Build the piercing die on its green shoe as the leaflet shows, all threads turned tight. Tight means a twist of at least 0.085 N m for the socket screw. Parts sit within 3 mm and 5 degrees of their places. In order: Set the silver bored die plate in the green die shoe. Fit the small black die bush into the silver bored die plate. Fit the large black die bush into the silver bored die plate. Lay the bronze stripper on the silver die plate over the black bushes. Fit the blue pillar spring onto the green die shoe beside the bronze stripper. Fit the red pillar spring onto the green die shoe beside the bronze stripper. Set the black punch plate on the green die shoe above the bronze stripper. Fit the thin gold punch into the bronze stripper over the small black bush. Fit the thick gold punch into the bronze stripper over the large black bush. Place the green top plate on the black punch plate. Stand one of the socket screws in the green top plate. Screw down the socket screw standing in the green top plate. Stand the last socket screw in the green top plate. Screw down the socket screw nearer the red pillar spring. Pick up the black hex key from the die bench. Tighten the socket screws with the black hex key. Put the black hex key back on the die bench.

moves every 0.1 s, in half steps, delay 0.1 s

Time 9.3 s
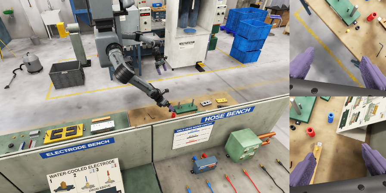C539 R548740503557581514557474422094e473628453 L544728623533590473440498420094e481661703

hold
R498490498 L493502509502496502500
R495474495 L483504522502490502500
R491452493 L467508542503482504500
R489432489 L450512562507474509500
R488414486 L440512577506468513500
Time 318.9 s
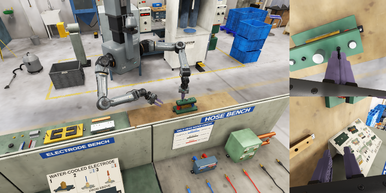C539 R537764540582556487557424532027e416723498 L592774574501600500404501529004e583667637

L500504496498536500500
L500504496498522500500
hold
L498502498498502500500
hold
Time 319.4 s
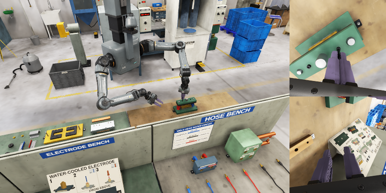C539 R537764540582556487557424532027e416723498 L592775574501600500412501548004e583667637

L498500498500504500500
L500500496500516500500
L500500496500530500500
L500500496500536500500
L500500496498536502500
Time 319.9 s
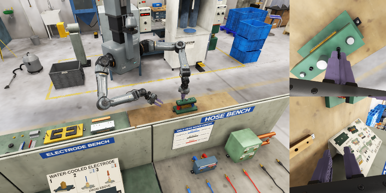C539 R537764540582556487557424532027e416723498 L592775574501600500421501561004e583666636

L500500498498522502500
hold
L498500498500504500500
hold
L498500498500502500500
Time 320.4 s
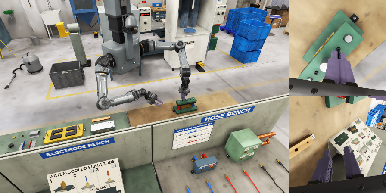C539 R537764540582556487557424532027e416723498 L592775574501600499429501571004e583665636

L498500498500494500500
L498498498500484500500
L498498498500480500500
L498496498498480502500
L498484498498486502500
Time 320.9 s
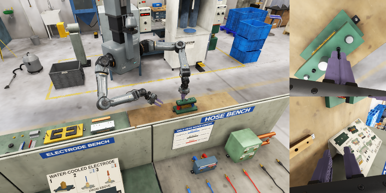C539 R537764540582556487557424532027e416723498 L592775574501600500421501561004e583666636

L498470498498488500500
L500456500500476500500
L500448502502460500500e501474510
L500442500502448500500
L496436498500444500500
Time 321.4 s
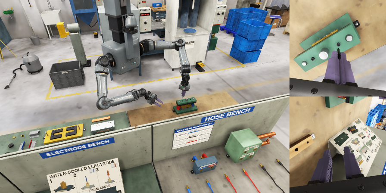C539 R537764540582556487557424532027e416722498 L592762573501600499406501535004e584661639

L494436497500444500500
L494434497500444500500
L493434495502442500500e494456499
L489436495502442500500e489436493
L485436492502444498500e487444488
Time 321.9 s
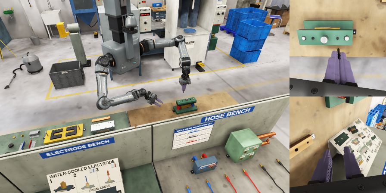C539 R537764540582556487557424532027e416723498 L589744572502600500402502481004e582650641

L483438494502444498500e487452490
L477440489504442499500e484448484
L471444486504442499500e481446477
L464450483504442500500e477446473
L458456483504442500500e477456471
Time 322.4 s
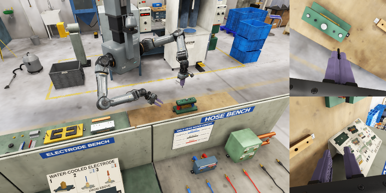C539 R537764540582556487557424532027e417723498 L582728569502600504426504433004e578636636

L450466478506444499500e478464467
L445480475508444501500e479474459
L443492475508444501500e477476455
L445502475508444501500e483490458
L447516475508444503500e493512461
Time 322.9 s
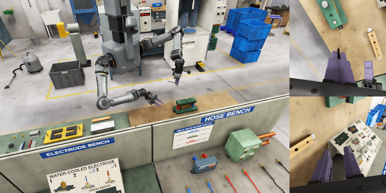C539 R537764540582556487557424532027e417723498 L568723563498599511471510405004e572629625

L448530477507444505500e500528464
L452538480509444507500
L460546483509444507500
L468552486509444509500
L471554488509444511500
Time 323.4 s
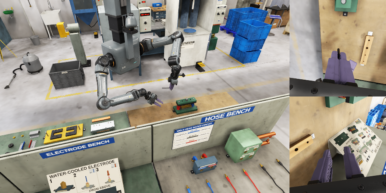C539 R537764540582556487557424532027e417723498 L556734557484598515522518404004e573640616

L475556491509444511500
L479556491506446513500
L483556492506446515500
L485556492506446517500e518554520
L485556492504446519500e517560528
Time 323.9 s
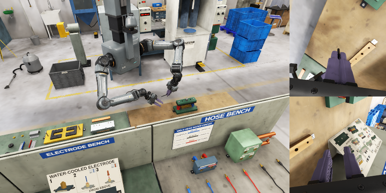C539 R537764540582556487557424532027e417723498 L550750555465593509564531429004e578656618

L489554493501446520500e523572543
L491554493499446522500
L493554493497448522500
L493552491495448522500
L495550489493450523500
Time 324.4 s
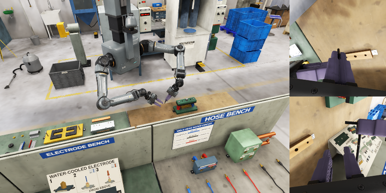C539 R537764540582556487557424532027e417723498 L547765553448584486583546468004e582676631

L493546491493456521500
L487540490494466515500
L479530489495480507500
L477518491
L485508494
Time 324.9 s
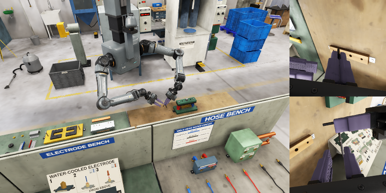C539 R536764540582556487557424532027e417723498 L543775550444576468582555487004e581687640

hold
hold
hold
R508508501495504495500
R516518502489510491500
R526522499489512489500e544518522
